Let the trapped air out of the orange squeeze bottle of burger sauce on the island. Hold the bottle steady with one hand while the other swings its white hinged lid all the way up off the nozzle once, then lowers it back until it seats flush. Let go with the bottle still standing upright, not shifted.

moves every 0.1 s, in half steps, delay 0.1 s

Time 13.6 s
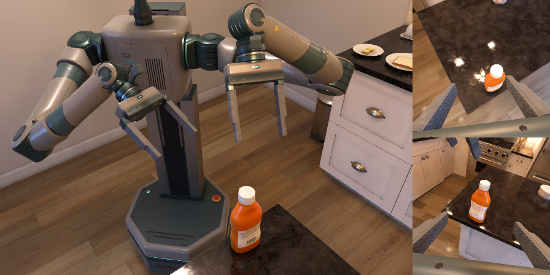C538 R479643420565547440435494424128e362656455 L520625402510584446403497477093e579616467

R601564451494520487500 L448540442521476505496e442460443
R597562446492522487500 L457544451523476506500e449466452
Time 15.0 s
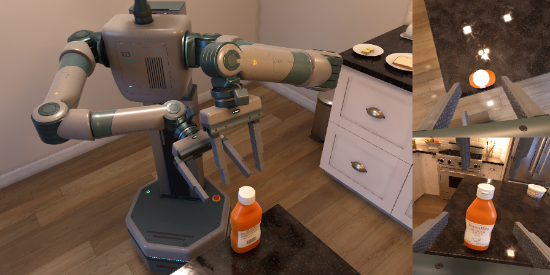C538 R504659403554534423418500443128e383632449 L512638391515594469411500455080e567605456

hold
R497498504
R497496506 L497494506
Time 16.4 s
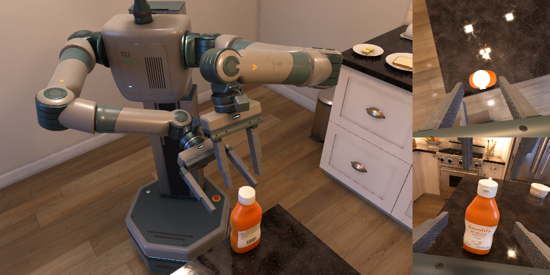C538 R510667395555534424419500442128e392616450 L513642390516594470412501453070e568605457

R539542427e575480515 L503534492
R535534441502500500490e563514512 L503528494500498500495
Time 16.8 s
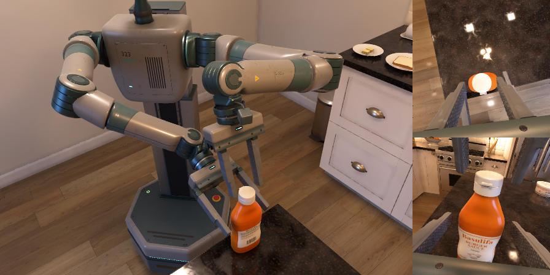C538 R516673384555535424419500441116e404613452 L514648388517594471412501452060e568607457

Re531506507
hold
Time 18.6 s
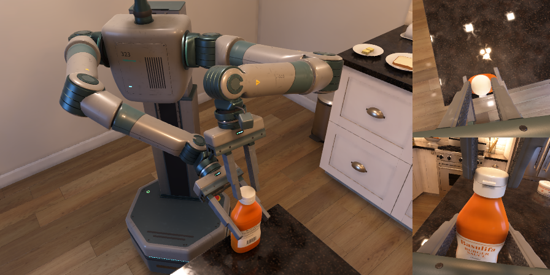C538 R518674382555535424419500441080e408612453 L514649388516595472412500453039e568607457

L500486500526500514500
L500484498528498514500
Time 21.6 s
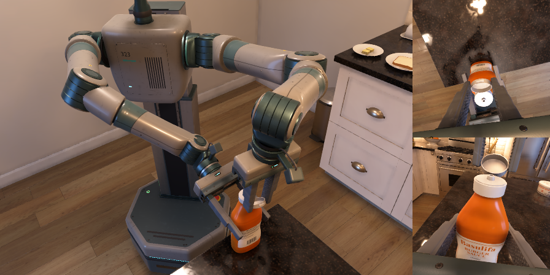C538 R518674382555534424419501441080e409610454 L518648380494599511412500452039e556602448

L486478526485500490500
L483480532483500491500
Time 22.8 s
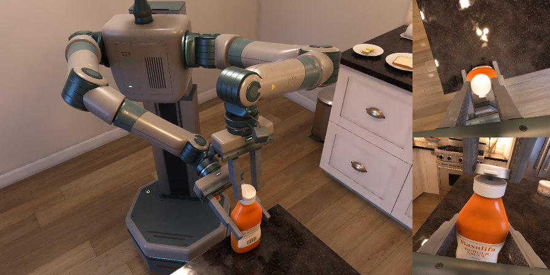C538 R518674382555535424419501441080e409610454 L514649388506599488412500453040e566602456

hold
hold
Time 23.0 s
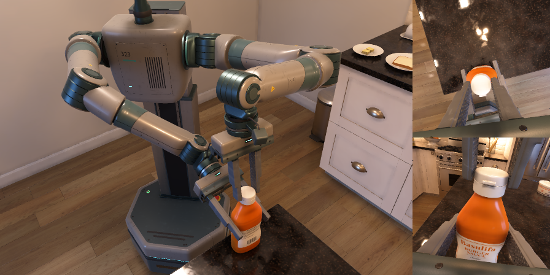C538 R518674382555534424419501441080e409610454 L514650388506599488412500453040e566603456

hold
R499502504 L500506502500500498531
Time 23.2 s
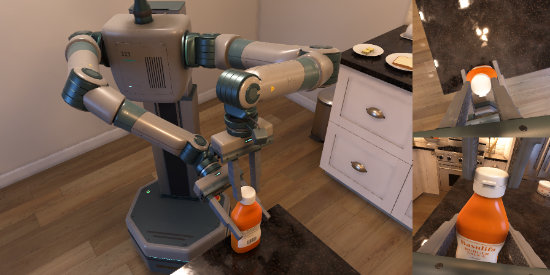C538 R518674382555534424419501441080e410610454 L514650388506599488412500453040e566603456

R497498504500498500530e495514495 L500500502
R497496504e492514497 L500492502e496490497
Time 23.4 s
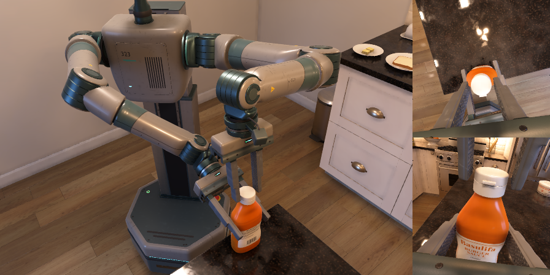C538 R519675382555535424419501441095e409610454 L514651388507599488412501453071e566603456

R496492501498500500533e494510497 L497476504500500500509
Re502508498 L495460505
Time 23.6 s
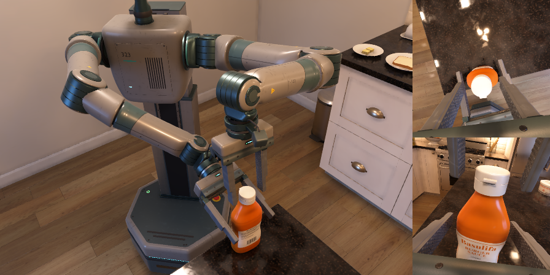C538 R519674382556535424419500441128e408611453 L514649388507599488412501453080e566602456

L497450504496500499500
R495496507e498510498 L500446502494500497500
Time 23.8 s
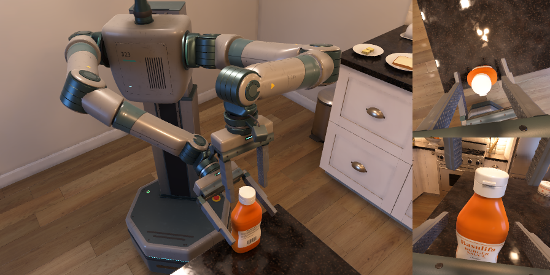C538 R518674382555534424419500441128e408611453 L514646388507599488412500453080e566600456

R492494511e486510496 L500448500491500495500
R487492518e481506495 L498454498489500494500
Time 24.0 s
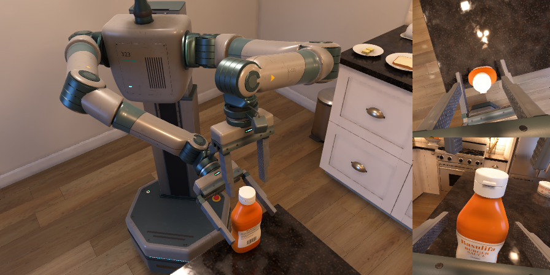C538 R518674382555534424419500441128e407611453 L514642388508599485412500453080e565598457

R487490518e484504496 L498460500487500494500
R492492513500500500500e494506497 L498472500
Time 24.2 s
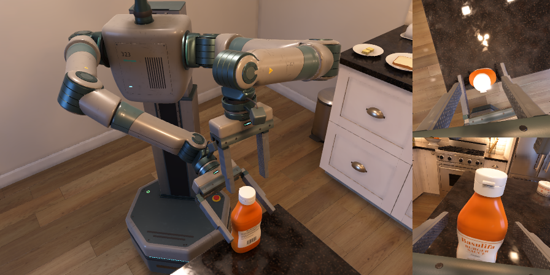C538 R517673384555534424419500441128e405611453 L514638387510598482412500453080e565597457

L500484502
L500494502498500498500
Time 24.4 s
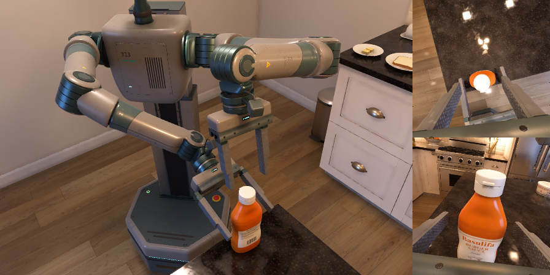C538 R517673384555534424419500441128e405611452 L514637387511597480412500453080e565596457

hold
hold
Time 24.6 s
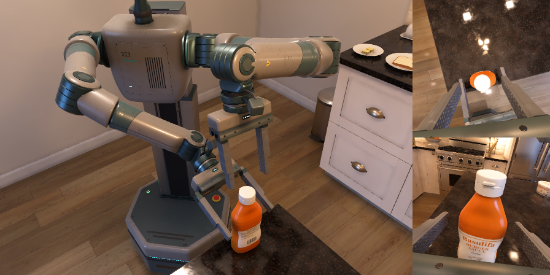C538 R517673384555535424419500441128e405612452 L514637387511597480412500453080e565596457

L497496504
hold
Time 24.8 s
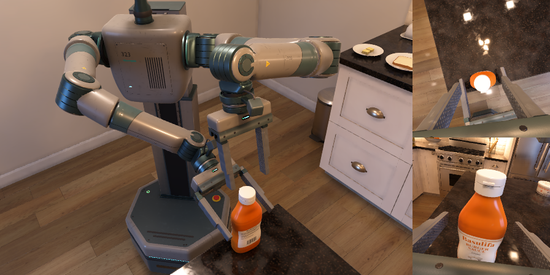C538 R517673384555535424419500441128e405612452 L514637387511597480412500453080e565596457

R497498504
hold
hold
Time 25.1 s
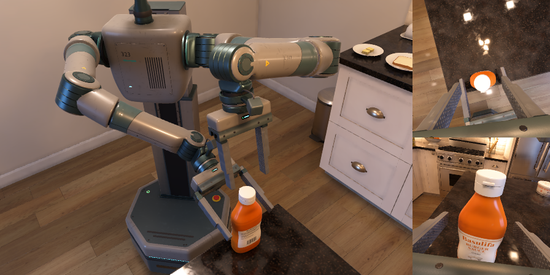C538 R517673384555534424419500441128e405612452 L514636387511597480412500453080e565596457

R485488520502502502500e488500496
R470476538506506503500e473490494
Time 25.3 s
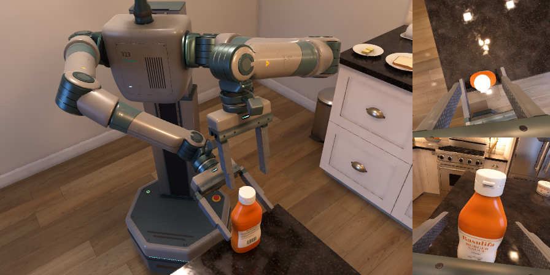C538 R516673385555535424419500441128e404611452 L514636387511597480412500453080e565596457

R452460562507510505500e462464496
R440450578509512505500e461436502
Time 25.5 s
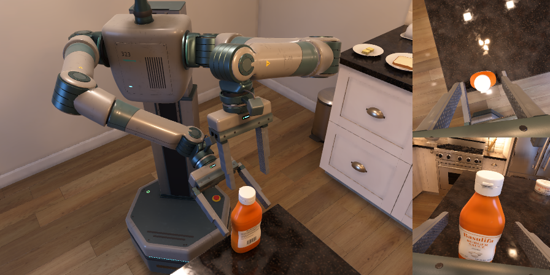C538 R513670389553537424418501443128e401609452 L514637387511597480412500453080e565596457

R432444589511514508500
R429442592513514508500
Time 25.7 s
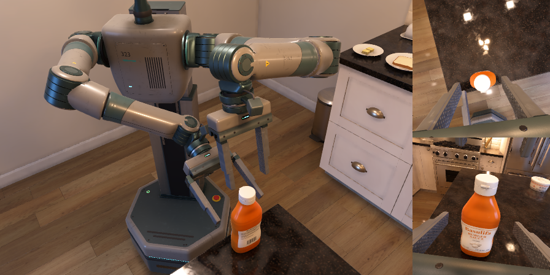C538 R506665398548541423415501447128e397603452 L514636387511597480412500453080e565596457

R434446587513514508500e473418516
R443454572511512508500e480432515
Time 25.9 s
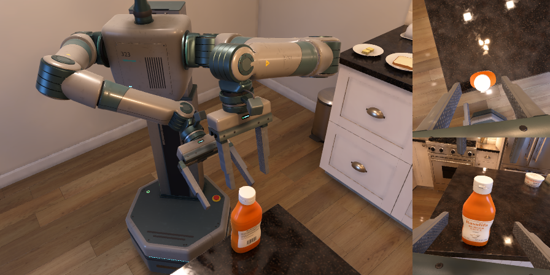C538 R501661404545545422413501450128e394596453 L514636387511597480412500453080e565596457

R462470549e490454513
hold
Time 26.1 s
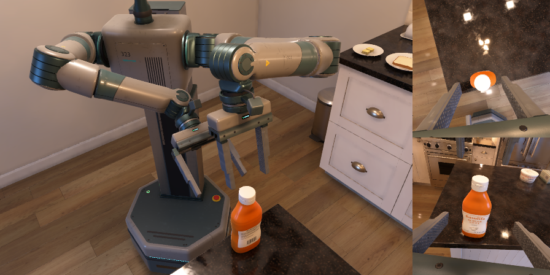C538 R498658408542547422412500452128e393591454 L514636388511597480412500453080e565596457

hold
hold
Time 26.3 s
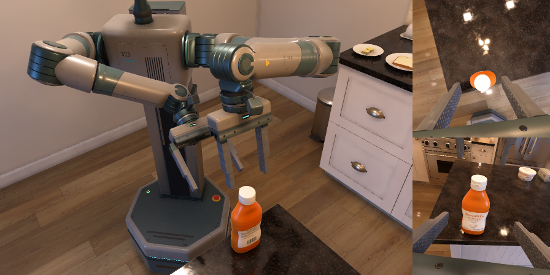C538 R498658409542547422412500453128e393590455 L514637387511597480412500453080e565596457

hold
hold
L495474507500500500540
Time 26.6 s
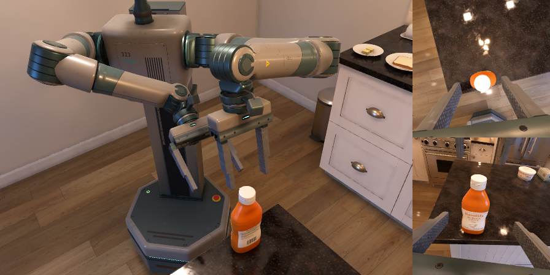C538 R498658409542547422412500453128e393590455 L514637387511597480412500453080e565596457

L495448509500500500540
L492420511500500500540e483448506
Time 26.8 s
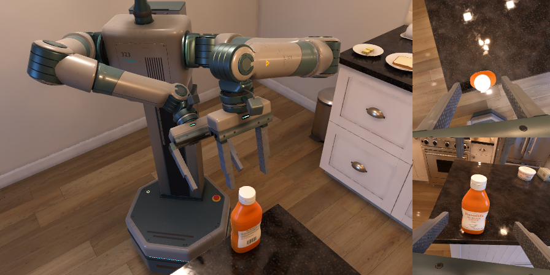C538 R498658409542547422412500453128e393590455 L514633388511597480412500453116e564595457

L494408513500500500512e480428513
L494410513e479422517
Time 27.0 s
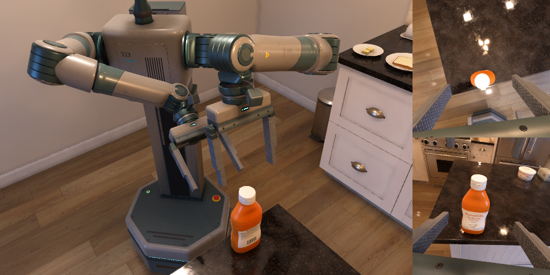C538 R498658409542547422412500453128e393590455 L514626388511597480412500453128e563589458

L494424511e480432515
L495450507e486456510
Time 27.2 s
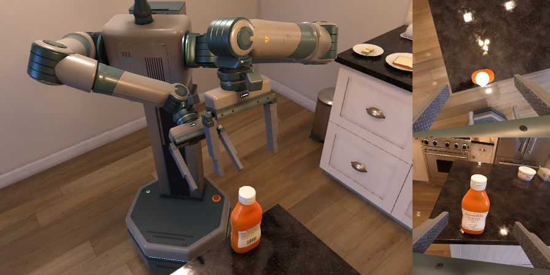C538 R498658409542547422412500453128e393590455 L513621389511597480412500453128e562583460

hold
hold
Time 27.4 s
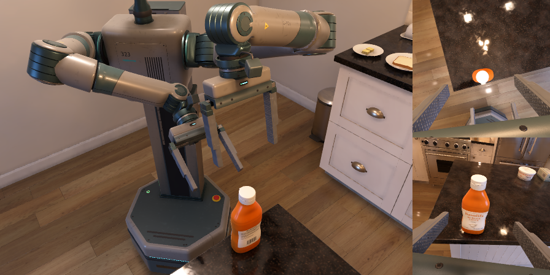C538 R498658409542547422412500453128e393590455 L513617390511597480412500453128e561580460

L499496504
hold
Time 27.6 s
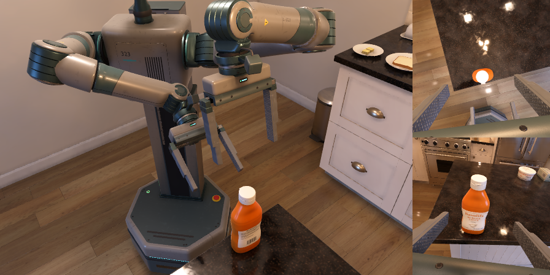C538 R498658409542547422412500453128e393590455 L513617389511597480412500453128e561580460

hold
hold
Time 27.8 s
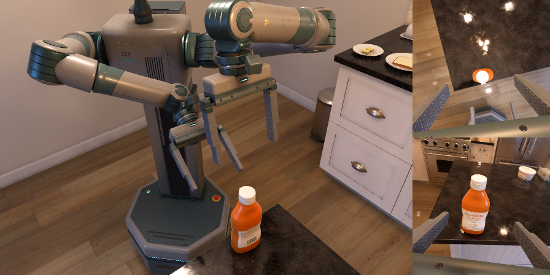C538 R498658409542547422412500453128e393590455 L513617390511597480412500453128e561580461

hold
hold
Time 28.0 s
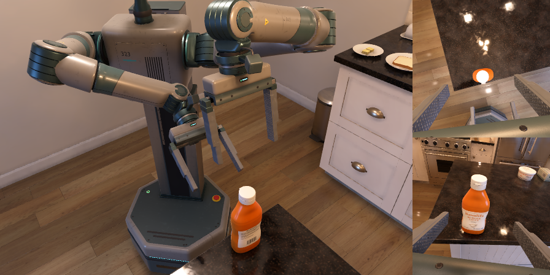C538 R498658409542547422412500453128e393590455 L513617390511597480412500453128e561580461

hold
hold
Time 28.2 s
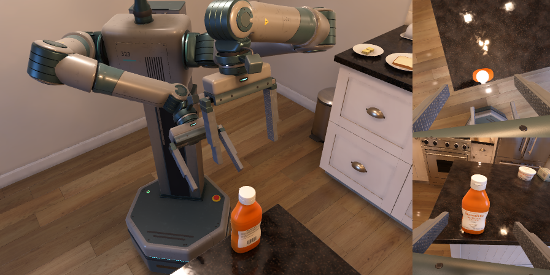C538 R498658409542547422412500453128e393590455 L513617390511597480412500453128e561580461

hold
hold
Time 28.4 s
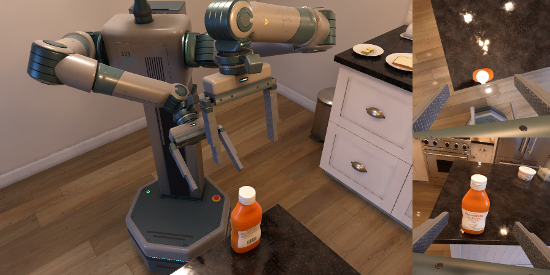C538 R498658409542547422412500453128e393590455 L513617390511597480412500453128e561580461

hold
hold
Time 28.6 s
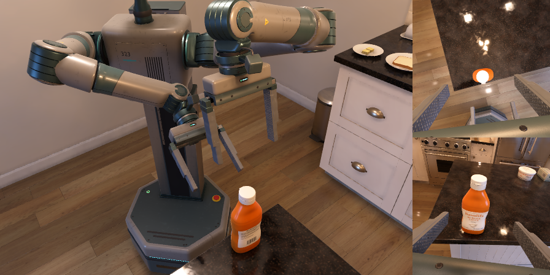C538 R498658409542547422412500453128e393589455 L513617390511597480412500453128e561580461

done
